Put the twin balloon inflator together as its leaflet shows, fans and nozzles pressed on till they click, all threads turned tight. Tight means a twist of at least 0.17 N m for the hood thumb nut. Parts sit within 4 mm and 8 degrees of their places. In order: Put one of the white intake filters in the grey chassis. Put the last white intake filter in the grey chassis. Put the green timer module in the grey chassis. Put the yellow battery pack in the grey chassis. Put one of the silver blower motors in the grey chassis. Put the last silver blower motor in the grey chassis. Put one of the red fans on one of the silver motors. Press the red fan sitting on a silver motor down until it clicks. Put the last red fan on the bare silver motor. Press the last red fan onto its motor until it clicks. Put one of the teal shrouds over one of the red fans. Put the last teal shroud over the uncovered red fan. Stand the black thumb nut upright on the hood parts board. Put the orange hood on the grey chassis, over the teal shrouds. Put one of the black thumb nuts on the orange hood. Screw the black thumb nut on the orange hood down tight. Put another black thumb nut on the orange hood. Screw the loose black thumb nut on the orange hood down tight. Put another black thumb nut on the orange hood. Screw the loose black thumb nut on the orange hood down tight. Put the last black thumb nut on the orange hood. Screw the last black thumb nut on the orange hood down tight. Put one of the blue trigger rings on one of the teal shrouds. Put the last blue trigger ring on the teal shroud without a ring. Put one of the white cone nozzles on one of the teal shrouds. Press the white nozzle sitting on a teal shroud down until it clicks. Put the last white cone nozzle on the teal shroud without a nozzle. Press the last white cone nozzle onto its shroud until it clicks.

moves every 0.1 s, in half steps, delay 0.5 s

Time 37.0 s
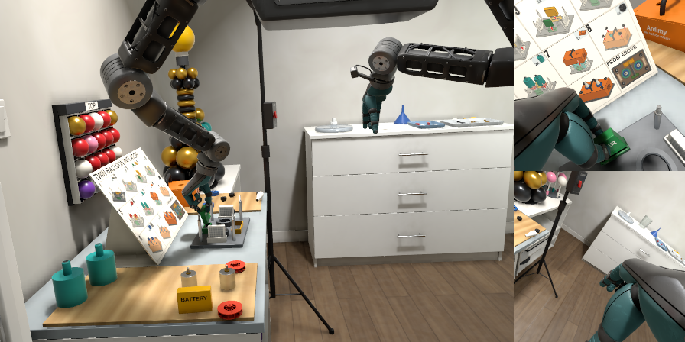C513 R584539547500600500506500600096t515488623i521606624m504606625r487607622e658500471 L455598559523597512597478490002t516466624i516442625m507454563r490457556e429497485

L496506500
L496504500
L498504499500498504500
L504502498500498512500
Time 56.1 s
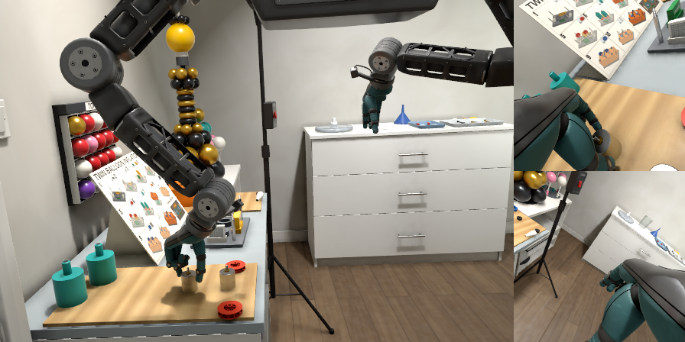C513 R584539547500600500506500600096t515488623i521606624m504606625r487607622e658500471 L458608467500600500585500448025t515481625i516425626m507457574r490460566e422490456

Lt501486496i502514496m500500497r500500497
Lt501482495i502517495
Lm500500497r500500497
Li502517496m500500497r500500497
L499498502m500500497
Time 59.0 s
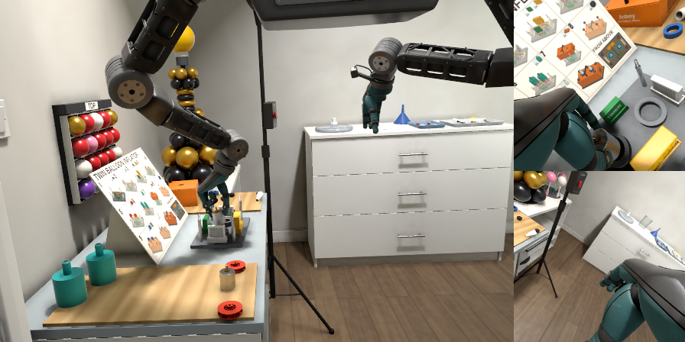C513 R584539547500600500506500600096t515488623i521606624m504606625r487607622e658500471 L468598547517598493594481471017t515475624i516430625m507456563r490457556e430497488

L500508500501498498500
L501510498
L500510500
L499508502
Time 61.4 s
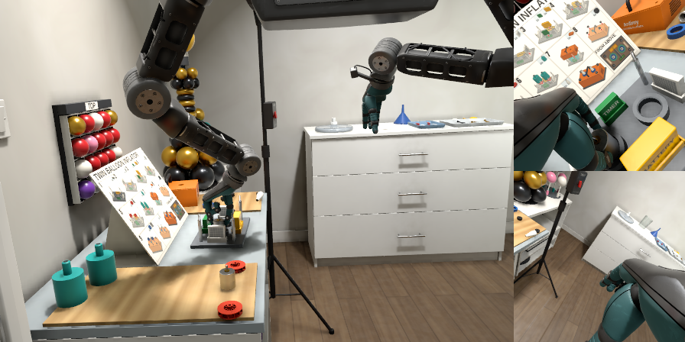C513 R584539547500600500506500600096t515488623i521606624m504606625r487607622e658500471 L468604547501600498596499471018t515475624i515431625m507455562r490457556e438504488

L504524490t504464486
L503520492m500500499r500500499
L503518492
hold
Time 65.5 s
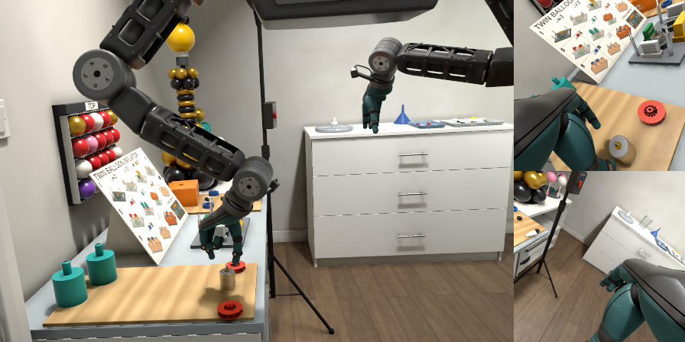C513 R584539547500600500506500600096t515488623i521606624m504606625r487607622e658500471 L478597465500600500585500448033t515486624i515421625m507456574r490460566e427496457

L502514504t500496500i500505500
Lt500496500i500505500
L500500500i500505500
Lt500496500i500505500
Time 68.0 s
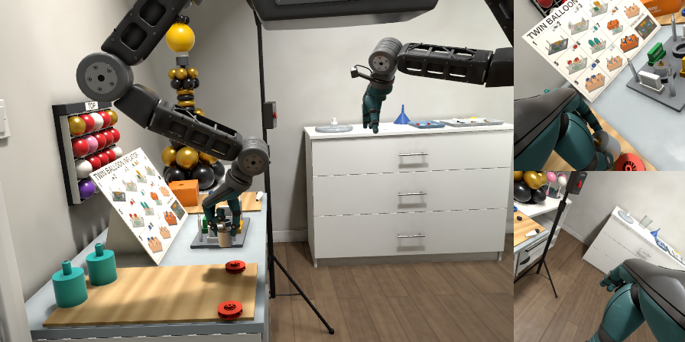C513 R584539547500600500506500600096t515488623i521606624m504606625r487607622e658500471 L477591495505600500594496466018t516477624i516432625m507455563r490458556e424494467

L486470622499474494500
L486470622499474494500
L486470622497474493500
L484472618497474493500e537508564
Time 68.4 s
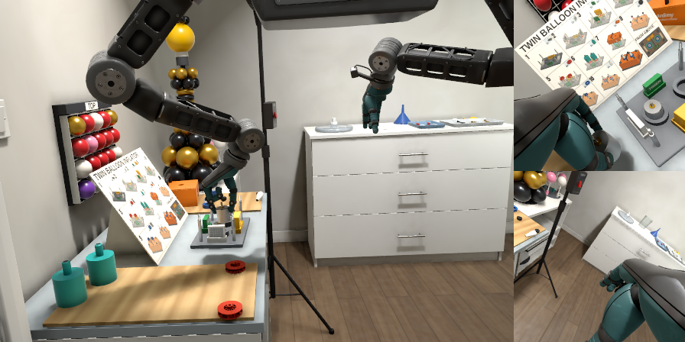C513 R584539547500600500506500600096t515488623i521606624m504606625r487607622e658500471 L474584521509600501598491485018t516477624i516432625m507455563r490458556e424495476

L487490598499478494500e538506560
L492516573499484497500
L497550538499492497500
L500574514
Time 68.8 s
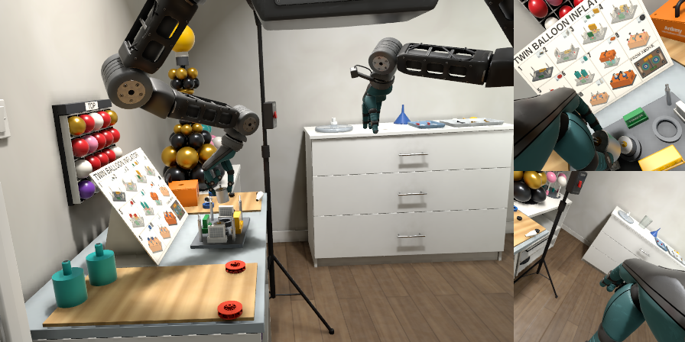C513 R584539547500600500506500600096t515488623i521606624m504606625r487607622e658500471 L471578547514599501599486505018t516477624i516432625m507455563r490458556e430498487

L499586502
L498584499502500501500
L500564500
L500542500
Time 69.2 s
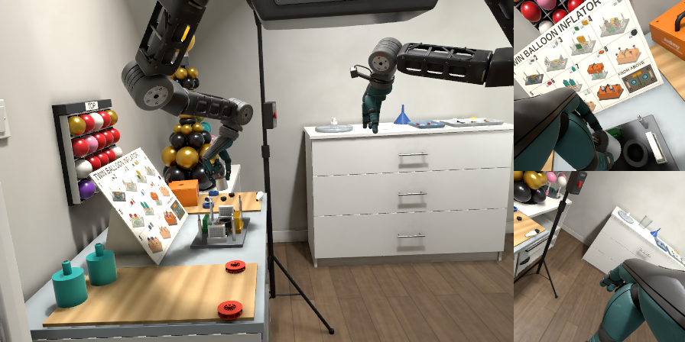C513 R584539547500600500506500600096t515488623i521606624m504606625r487607622e658500471 L469576568518598502596483521018t516477624i516432625m507455563r490458556e438500499

L500520500
hold
hold
hold
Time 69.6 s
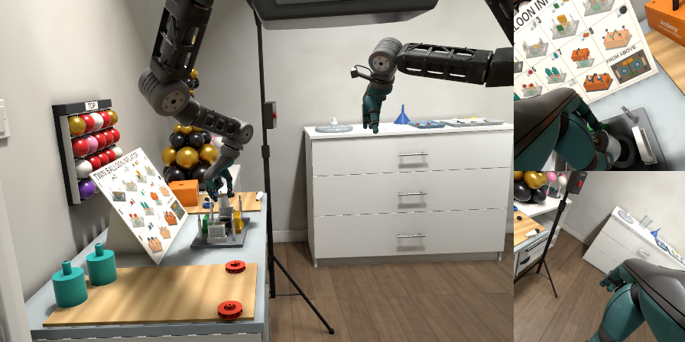C513 R584539547500600500506500600096t515488623i521606624m504606625r487607622e658500471 L469593571518598502596482522018t516477624i516432625m507455563r490458556e447504501

L500500500
L499504502499500502500
L499508502497500501500
L501510503497500501500
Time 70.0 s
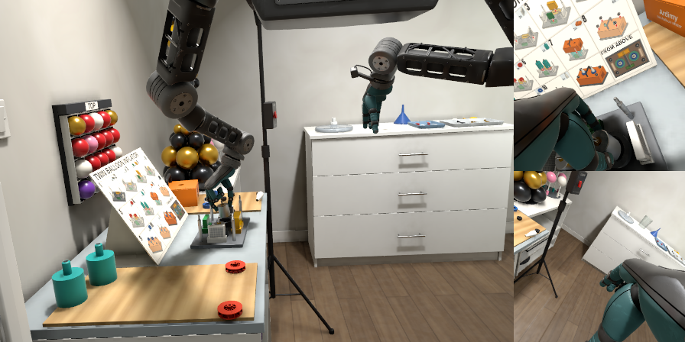C513 R584539547500600500506500600096t515488623i521606624m504606625r487607622e658500471 L469599570518598502596482522018t516477624i516432625m507455563r490458556e450505502

L497510501
L498508499
L498506499
L498504499
L497504501501500503500
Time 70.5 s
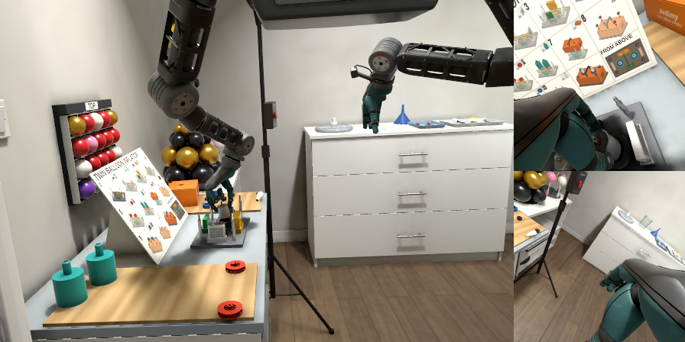C513 R584539547500600500506500600096t515488623i521606624m504606625r487607622e658500471 L469600571518598501596483522018t516477624i516432625m507455563r490458556e451505503

L500504500497500508500
L504502500496500514500
L507500504495500518500
L507502504496500521500
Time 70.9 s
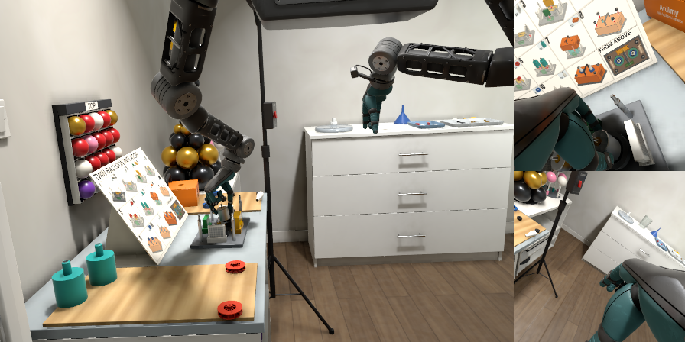C513 R584539547500600500506500600096t515488623i521606624m504606625r487607622e658500471 L468602570517599500596483523018t516477624i516432625m507455563r490458556e452506503

L505504503496500517500
L503506499499500509500
L503506499
L503508499
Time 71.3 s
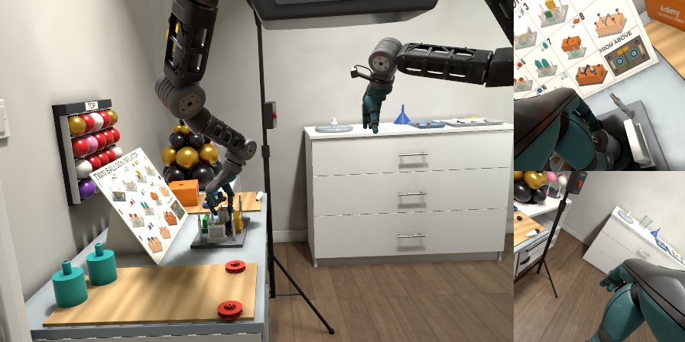C513 R584539547500600500506500600096t515488623i521606624m504606625r487607622e658500471 L468603570512599499597489523018t516477624i516432625m507455563r490458556e455506505

L503508499t503483496r500499500
L501508498
hold
hold
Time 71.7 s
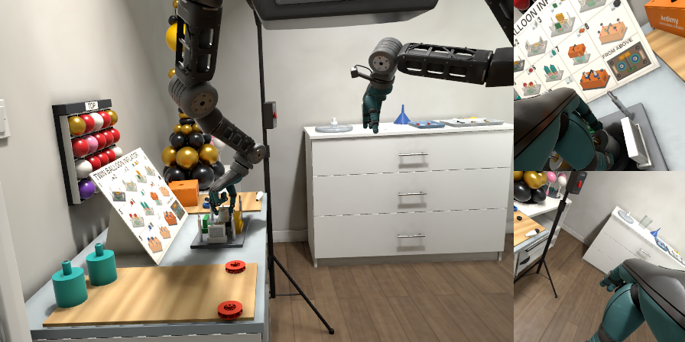C513 R584539547500600500506500600096t515488623i521606624m504606625r487607622e658500471 L469604571501600497597500523018t516477624i516432625m507455563r490458556e462506509

hold
L502510497t503474492i503525491
L502514494t504466487i505533486
L503520492t505465486i506533485
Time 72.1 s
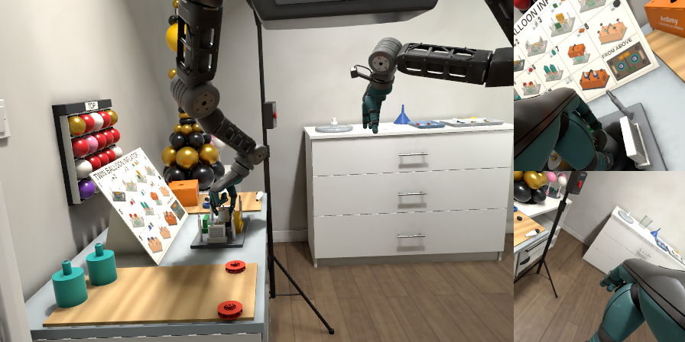C513 R584539547500600500506500600096t515488623i521606624m504606625r487607622e658500471 L469604571500600497597501523017t516476624i516432625m507455563r490457556e463506509

L502524489t504464486i506535485
L503524488
L501524487i506535485
hold
R501500498
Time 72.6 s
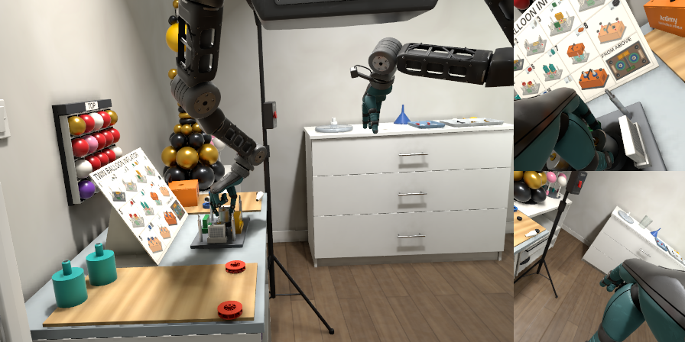C513 R584539547500600500506500600096t515488623i521606624m504606625r487607622e658500471 L469605571500600497597501523016t516476624i515433625m507455563r490457556e464507509

hold
hold
L502504494t501481495i502519494e497498505
L499496497500500500500t499500500i500501500
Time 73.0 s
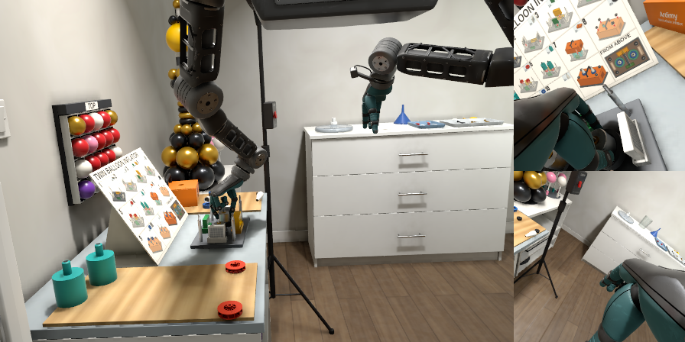C513 R584539547500600500506500600096t515488623i521606624m504606625r487607622e658500471 L470607571500600497597500523016t517475624i517433625m507455563r490457556e465507509

L500496500t500502500i500498500
L500496500t500503500i501496500
L500484500t499506500i500493500m500501503r500501502
L498468499t499502500i500497500m500501505r500502504
L499446494t499512500i500487500m500501507r500502506
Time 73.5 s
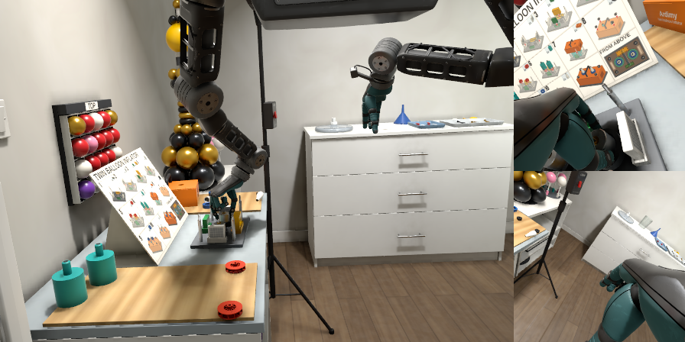C513 R584539547500600500506500600096t515488623i521606624m504606625r487607622e658500471 L469608571500600497597500523016t517475624i516432625m507455563r490457556e465507510

L503434488500504500500t499513500i500487500m500500506r500502506
L510448462500512500500i499489500m499500505r500501505
L519474429498520499500m499500504e441498451
L527496398498526499500r500500502e443498440
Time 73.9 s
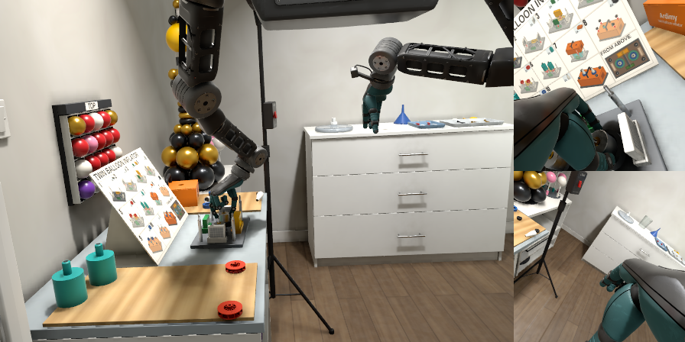C513 R584539547500600500506500600096t515488623i521606624m504606625r487607622e658500471 L470606571500600498597500523023t517479624i516428625m507456564r490457557e463506509

L530508386500532500500e451498436
L531514380500534500500t499500500e457498437
L532516378499534497500e464496441
L533514381499534497500e471494446
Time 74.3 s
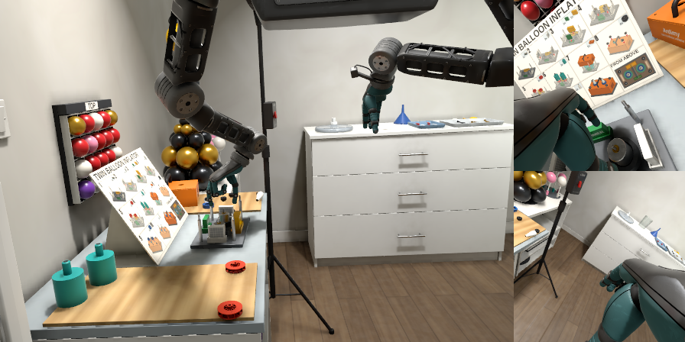C513 R584539547500600500506500600096t515488623i521606624m504606625r487607622e658500471 L470594567500600498598500519042t516492624i516414625m507456572r490460564e453506504

L533514381501534498500e476494452
L531514380500534500500e483496456
L529514381500534500500e487496456
L521514381501534498500e486494458
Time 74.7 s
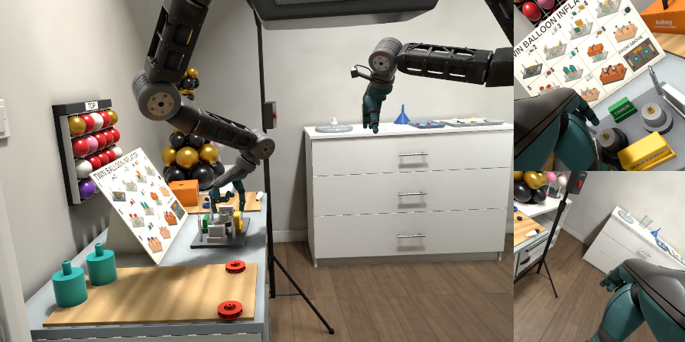C513 R584539547500600500506500600096t515488623i521606624m504606625r487607622e658500471 L476595544499600498600500497044t515494624i515413625m506457574r490460566e442505491

L511514379501534498500e484492459
L496514376500534500500e481488459
L490514378498534499500e483486460
L486514377500536500500e486488463
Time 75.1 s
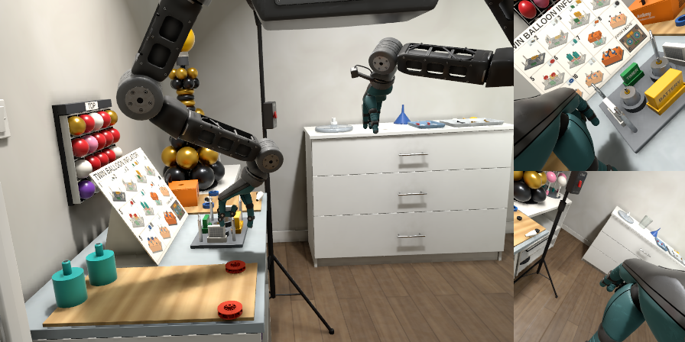C513 R584539547500600500506500600096t515488623i521606624m504606625r487607622e658500471 L483598519500600499596500472044t515494624i515413625m506457574r490460566e436504480

L486514377500536500500e490492463
L486512377500534500500e496494465
L487512378501534498500e502496463
L486514380501534498500e509500463
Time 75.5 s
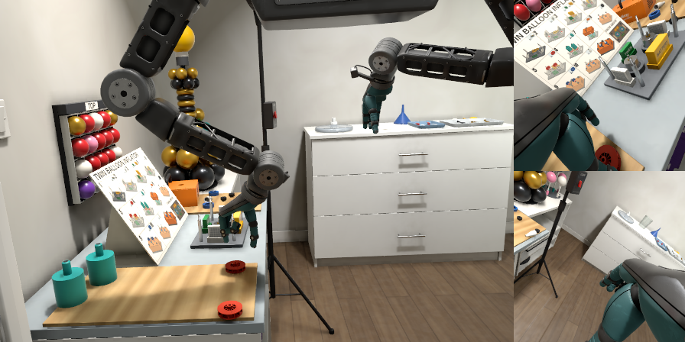C513 R584539547500600500506500600096t515488623i521606624m504606625r487607622e658500471 L486601493500600499586500448044t515494624i515413625m506457574r490460566e433502471

L488514385500534500500e514504464
L491510409500526500500e514506471
L494506439498518499500
L497504472
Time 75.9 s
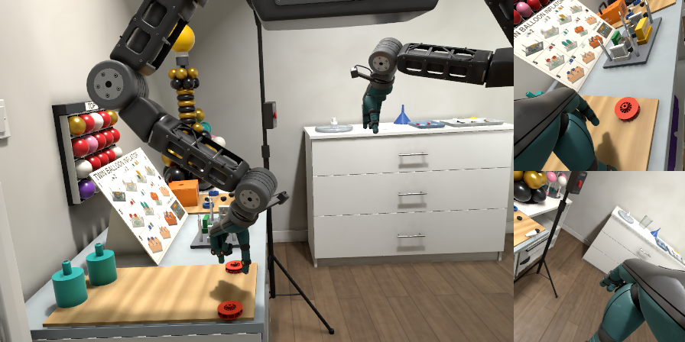C513 R584539547500600500506500600096t515488623i521606624m504606625r487607622e658500471 L483604466499600499569500428044t515494624i515413625m506457574r490460566e431500463

L498502492500502500500
hold
hold
L502506504
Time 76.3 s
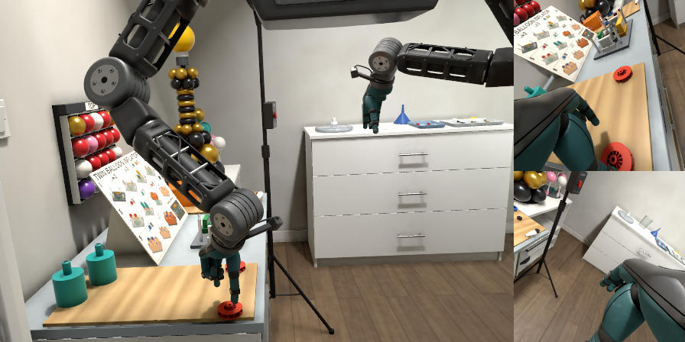C513 R584539547500600500506500600096t515488623i521606624m504606625r487607622e658500471 L480606443500600500551500414044t515494624i515413625m506457574r490460566e434501455

L506514506
L511524509
L511528509t500495500i500504500
L510524506
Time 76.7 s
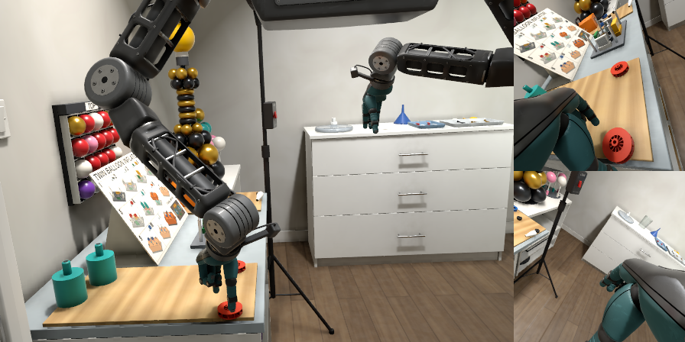C513 R584539547500600500506500600096t515488623i521606624m504606625r487607622e658500471 L480607439500600500547500412044t515494624i515413625m506457574r490460566e434501454

L507516504499500502500t500495500i500504500
L503508502t500496500i500505500
Lt500496500i500505500
L500500500i500505500
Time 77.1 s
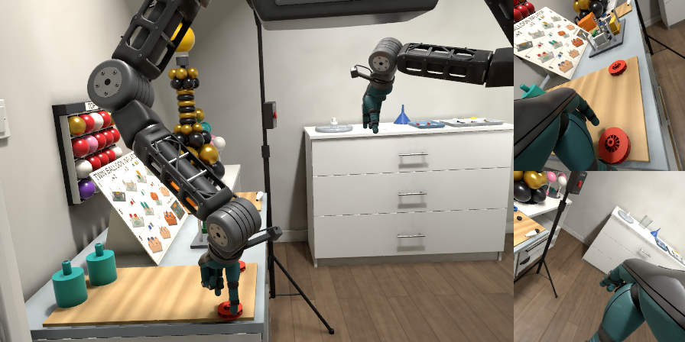C513 R584539547500600500506500600096t515488623i521606624m504606625r487607622e658500471 L481610440500600500547500412044t515494624i515413625m506457574r490460566e436503454

Lt500496500i500505500
Li500505500
Lt500496500i500505500
Lt501498500
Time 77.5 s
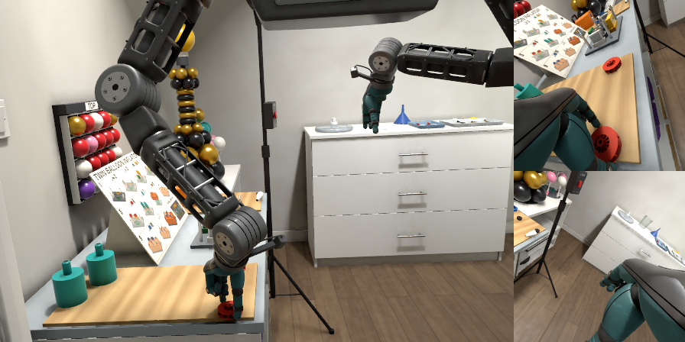C513 R584539547500600500506500600096t515488623i521606624m504606625r487607622e658500471 L482613441499600500547500412036t515489624i515418625m506457574r490460566e439505454

Lt501491499i501509498m500500498r500500499
Lt502484498i502515497m501500497r500500497
Lt501482497i502517496m501500497
L499498502t501481497i502517497m500500497r500500497
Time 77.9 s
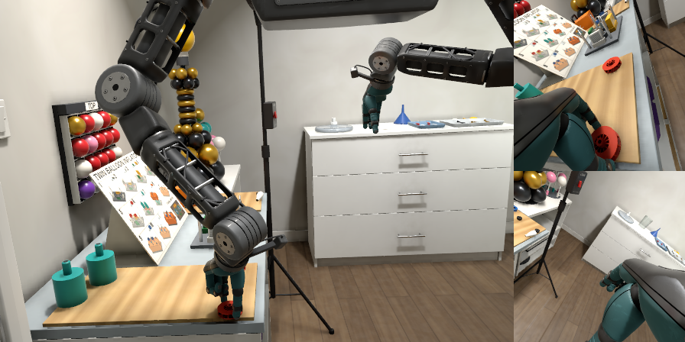C513 R584539547500600500506500600096t515488623i521606624m504606625r487607622e658500471 L483613441499600500547500412030t514485624i515424626m506457574r490460566e439505454

L498490511500498500500m500500497r500500497
L497480527500494500500m500500497
L490470560500488500500m500500497r500500497
L486466593500480500500e460476541
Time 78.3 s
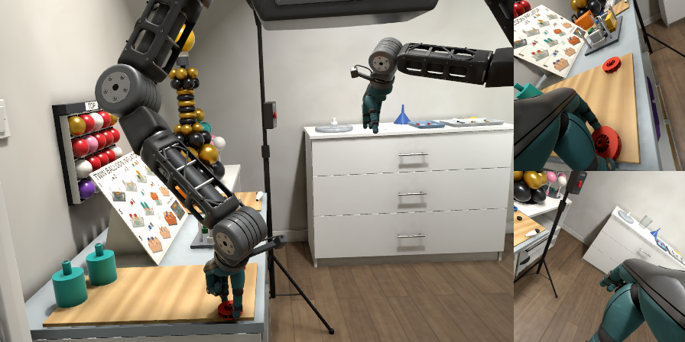C513 R584539547500600500506500600096t515488623i521606624m504606625r487607622e658500471 L483613441499600500547500412027t515484624i515426625m506457572r490460564e439505454

L484464615502476501500m500500497r500499497e460476548
L484466622502474501500e463476547
L484468622500474500500e468476543
L481468623500474500500t502482497m500499498r500499499e471476541
